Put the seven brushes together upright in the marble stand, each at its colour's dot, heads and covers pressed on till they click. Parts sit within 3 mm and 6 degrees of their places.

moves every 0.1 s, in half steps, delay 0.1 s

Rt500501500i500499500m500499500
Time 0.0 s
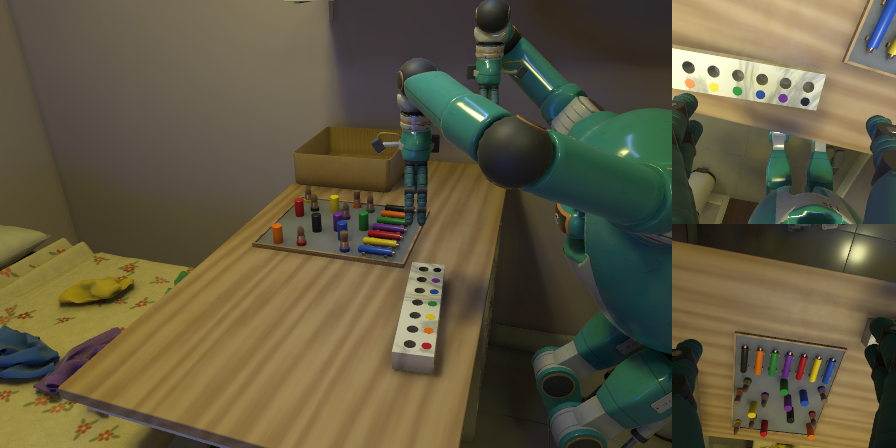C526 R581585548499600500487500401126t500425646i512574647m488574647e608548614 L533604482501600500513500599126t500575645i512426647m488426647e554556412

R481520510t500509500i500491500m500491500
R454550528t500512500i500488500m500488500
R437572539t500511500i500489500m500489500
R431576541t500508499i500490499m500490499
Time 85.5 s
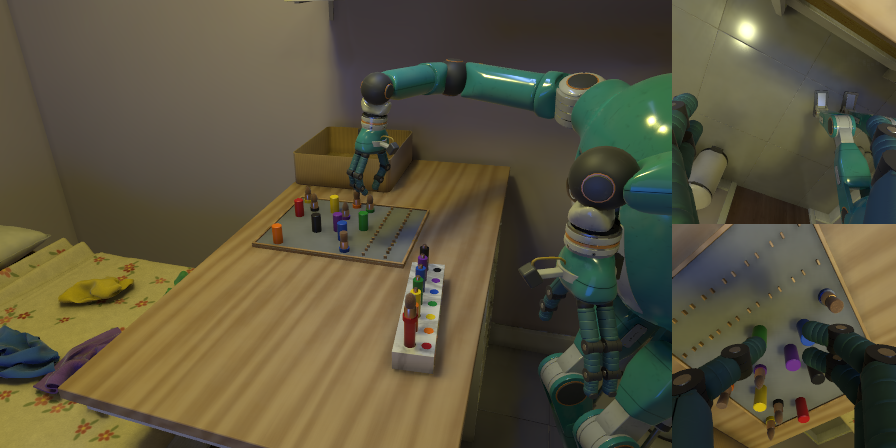C526 R513619546490599501421493439028t500477646i512522646m488522646e571566596 L572615386501600500492500600126t500575645i512426647m488426647e636549350

R490532605498532495500e531506535
R490534605497532496500e531506532
R492538605498532495500e525508525
R491534604498534495500
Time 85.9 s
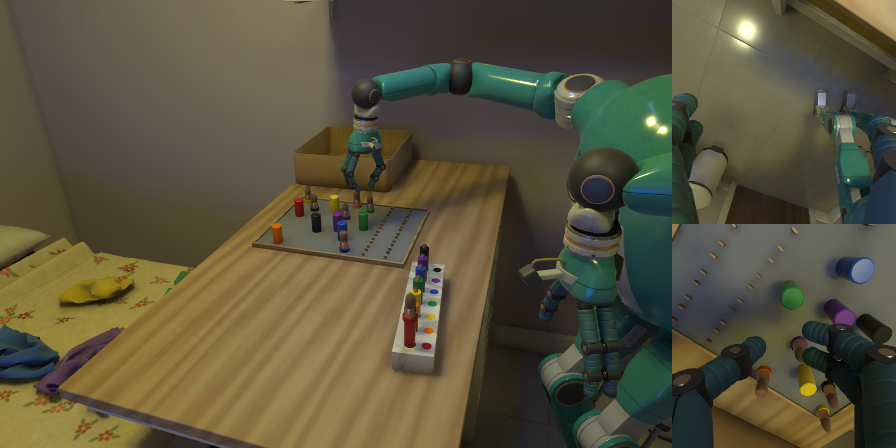C526 R510628572495600501407496463028t500477646i512522646m488522646e580568605 L572615386501600500492500600126t500575645i512426647m488426647e636549350

R491534604498534495500
R491536604498532495500
R490532596497530496500
R495522561499518497500
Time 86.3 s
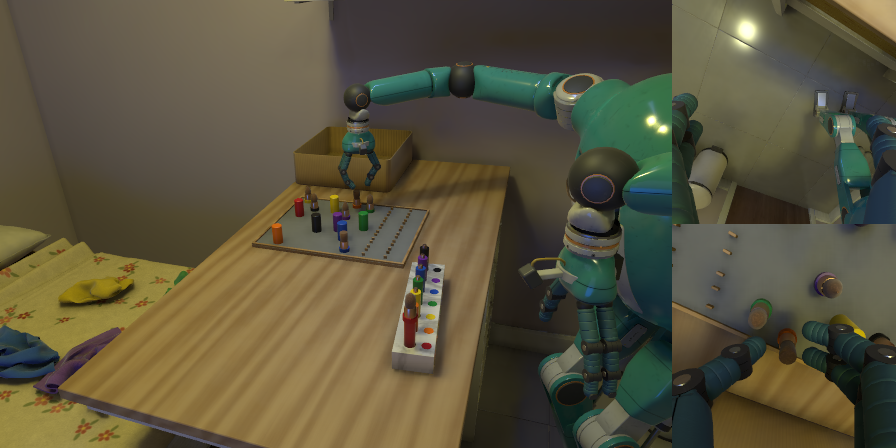C526 R509634592499600500401499484028t500477646i512522646m488522646e582570607 L572615386501600500492500600126t500575645i512426647m488426647e636549350

R499508520
R498500499502500501500
R499498497
R500502500
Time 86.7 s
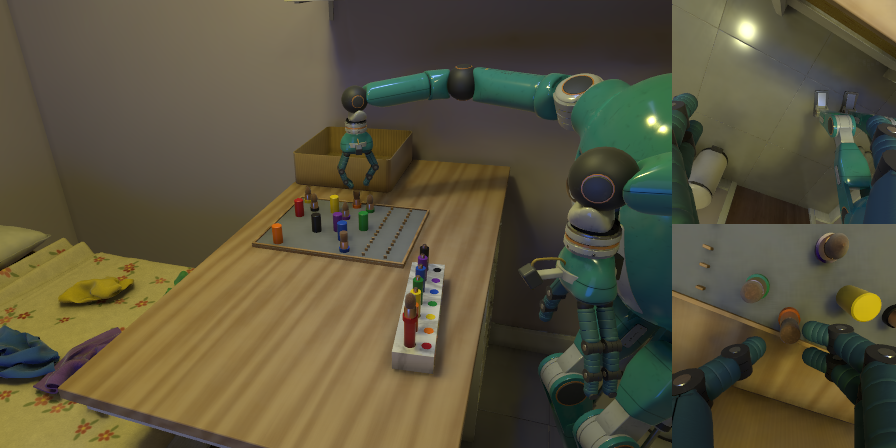C526 R508636597500600500401500490028t500477646i512522646m488522646e582572607 L572615386501600500492500600126t500575645i512426647m488426647e636549350

R496512503t500505499i500497500m500497500
R492526503t500501500i500498500m500498500
R493542501t500506498i500496499m500496499
R497550501t500499500i500500501m500500501
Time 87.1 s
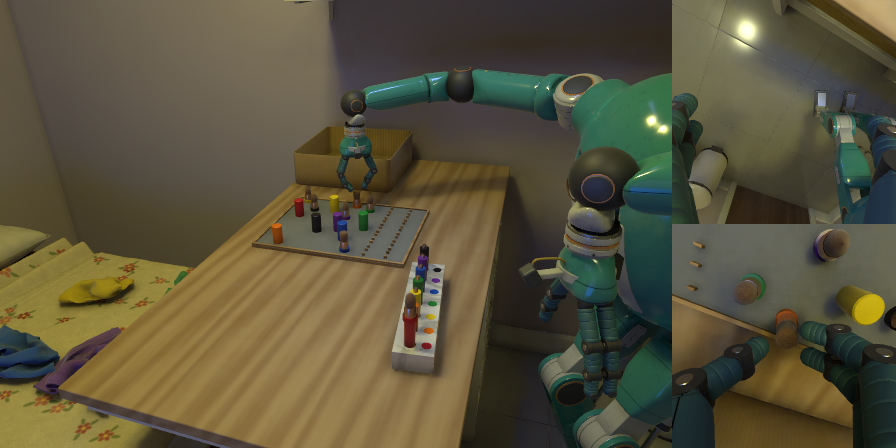C526 R507640598500600500401500490024t500479645i512520646m488520646e581573606 L572615386501600500492500600126t500575645i512426647m488426647e636549350

R500544500i500501500
R500534500
R499518502
R500506500
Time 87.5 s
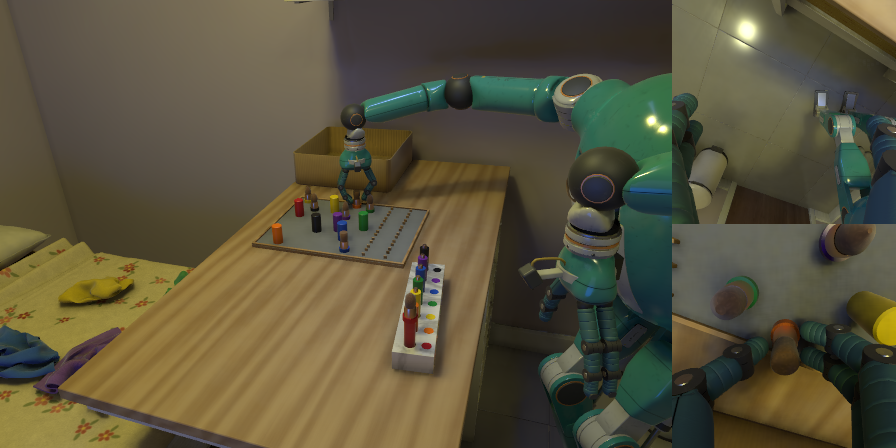C526 R507649598500600500401500490025t500479645i512521646m488521647e580578605 L572615386501600500492500600126t500575645i512426647m488426647e636549350

Rm500500499
hold
Rt500503500i500496500m500495499
Rt500504500m500495500
R500502500i500496500
Rt500504500i500496500m500496500
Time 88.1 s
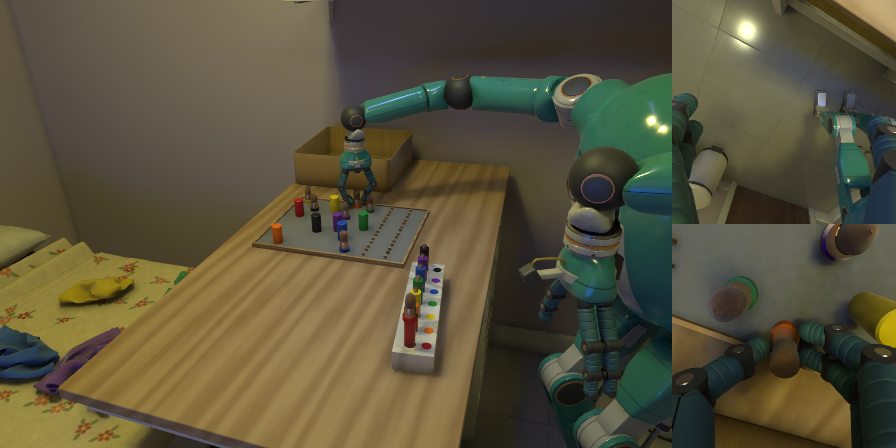C526 R507649598500600500401500490020t500481645i512518646m488517646e580578605 L572615386501600500492500600126t500575645i512426647m488426647e636549350

R500494500t500504500i500496500m500496500
R499462497t500501500i500496500m500495500e501476503
R501428489t500499500i500495500m500501500
R505428455t500513495i500491497m500490496
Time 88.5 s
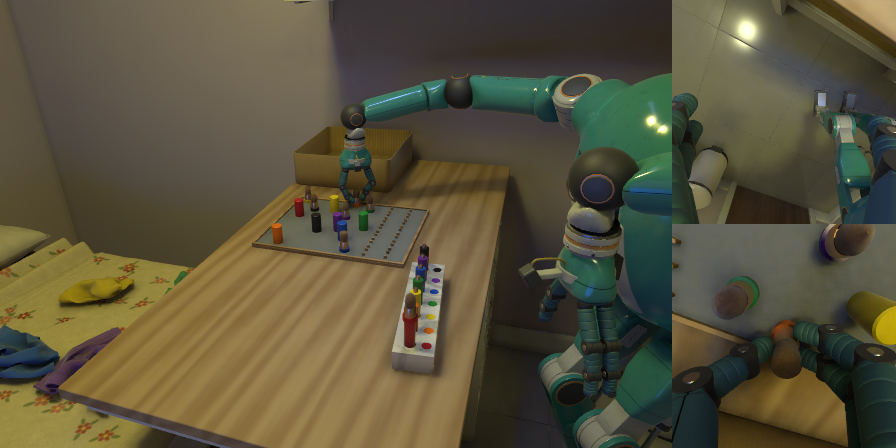C526 R507646597500600500401500490014t500483646i512515647m488515647e580576605 L572615386501600500492500600126t500575645i512426647m488426647e636549350

R511450420t500527486i500482491m500481490
R513470398500500500500t500529484i500480490m500478490
R512480391t500524487i500482491m500481491
R513484389499500502500e479492480
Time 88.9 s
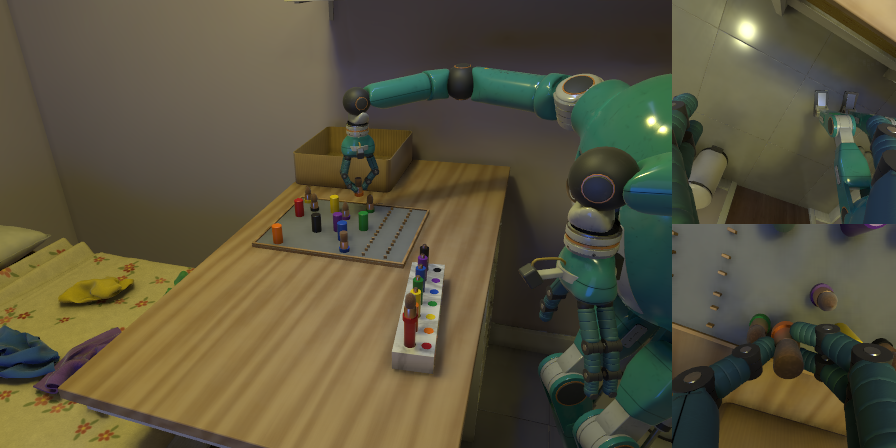C526 R509634582499600500401499490010t500486644i512513646m488513646e580571605 L572615386501600500492500600126t500575645i512426647m488426647e636549350

R515486390
R513484389i500481491
R513486389500500500500
R513484389
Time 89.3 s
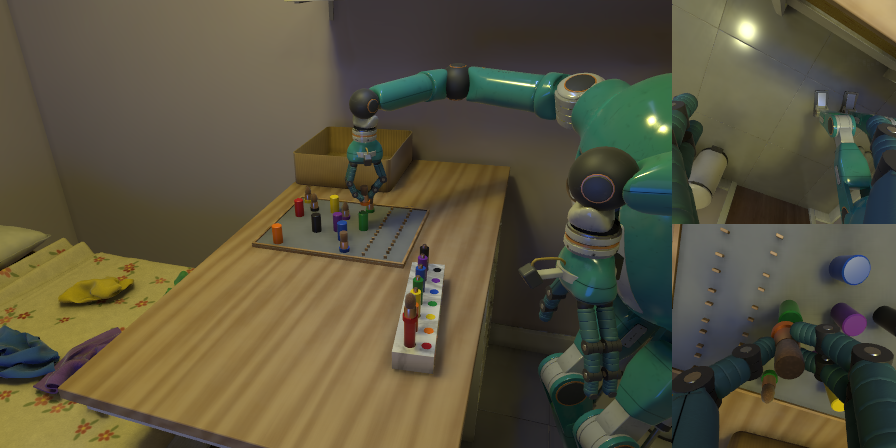C526 R512631558498600500401498490010t500486644i512513646m488513646e575570600 L572615386501600500492500600126t500575645i512426647m488426647e636549350

R513484389499500502500
R514484388e463496449
R515484390499500502500e461492441
R515484390
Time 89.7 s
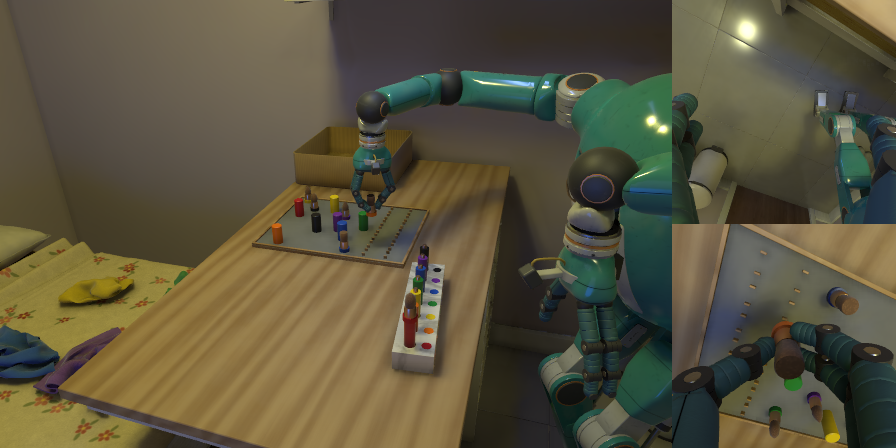C526 R516627531497600500401497490010t500486644i512513646m488513646e564570586 L572615386501600500492500600126t500575645i512426647m488426647e636549350

R513484389501500503500
R513484389
R514484388499500502500
R515484390
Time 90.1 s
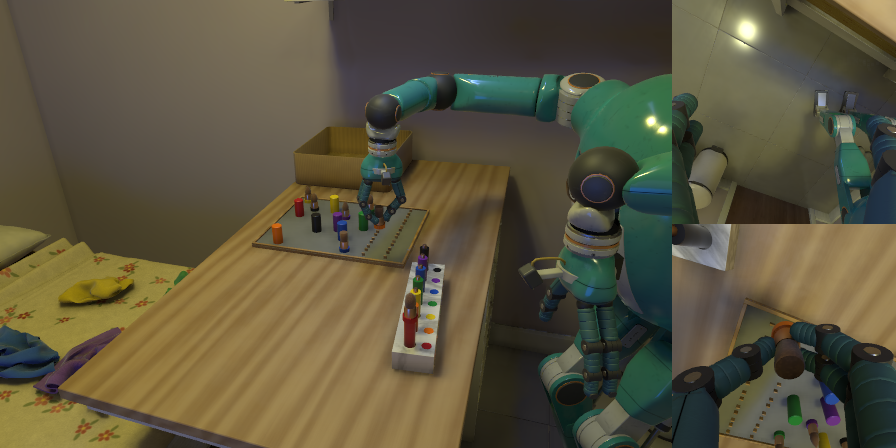C526 R518624510496600500401496490010t500486644i512513646m488513646e558570573 L572615386501600500492500600126t500575645i512426647m488426647e636549350

R515484390499500502500e480488410
R516484389e484484406
R515484390499500502500
R515486390499500502500
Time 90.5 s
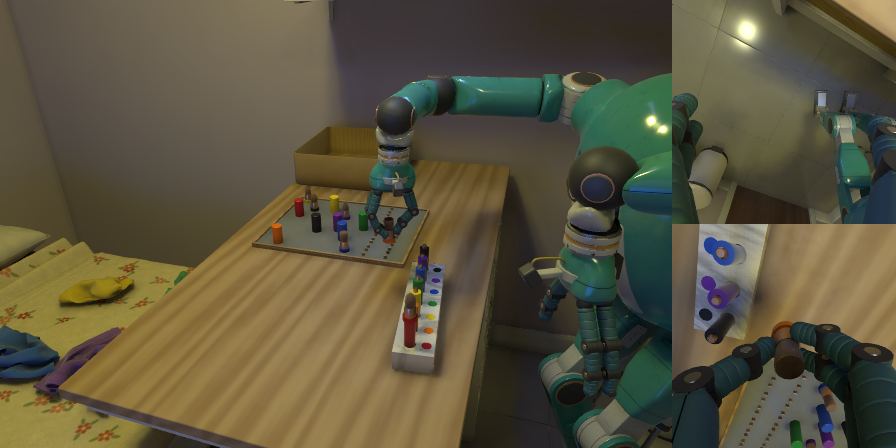C526 R522620482495600500401495490010t500486644i512513646m488513646e553568548 L572615386501600500492500600126t500575645i512426647m488426647e636550350

R514482388
R516484389501500503500
R515486390
R515486390498500504500
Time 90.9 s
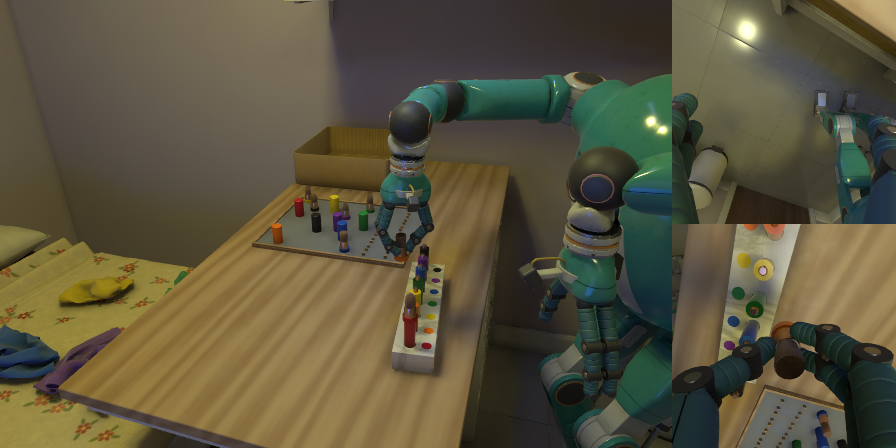C526 R525617461494600500401494490010t500486644i512513646m488513646e554566530 L572615386501600500492500600126t500575645i512426647m488426647e636550350

R516486397t500525487i500479490m500479491
R510490438t500528484i500477488m500477489e528484433
R501496480t500527485
R497500501t500524488i500480490m500480491
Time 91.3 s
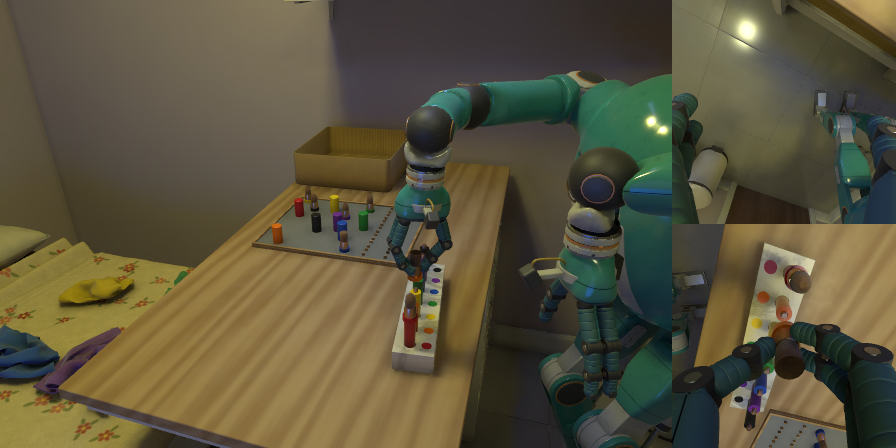C526 R528614441493600500401493490009t500486644i512513646m488513646e562564509 L572615386501600500492500600126t500575645i512426647m488426647e636549350

Rt500523489i500481491m500481492
hold
hold
R496526503499500497500
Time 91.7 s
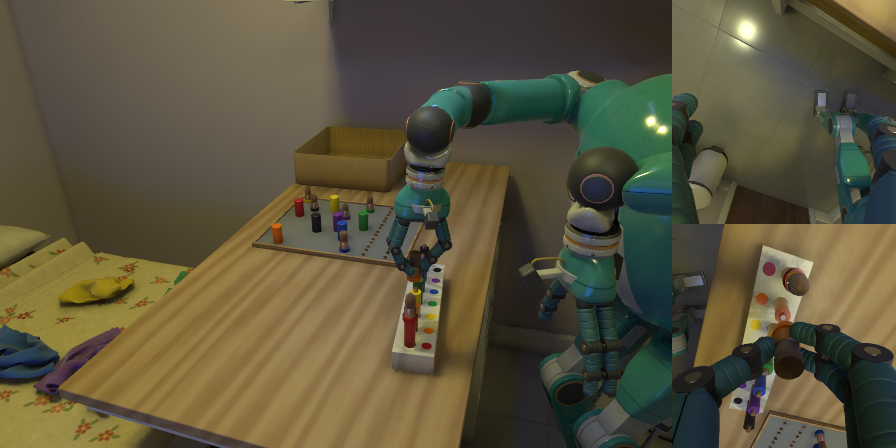C526 R528614441493600499401493490010t500486644i512513646m488513646e562563509 L572615386501600500492500600126t500575645i512426647m488426647e636549350

R494550503497500494500
R496556503
R499544502
R500532500
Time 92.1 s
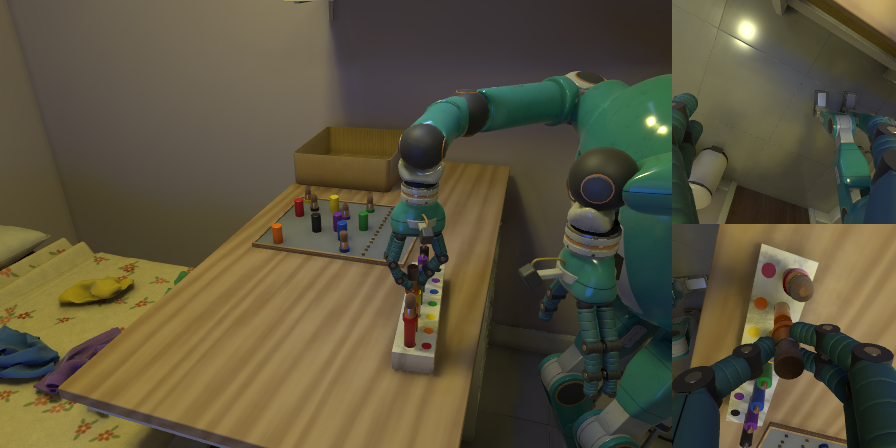C526 R527622441495600498401495490010t500486644i512513646m488513646e561568510 L572615386501600500492500600126t500575645i512426647m488426647e636549350

R500524500
R500520500
R500526500t500526486i500478489m500478490
R500532500t500529483i500476487m500475488
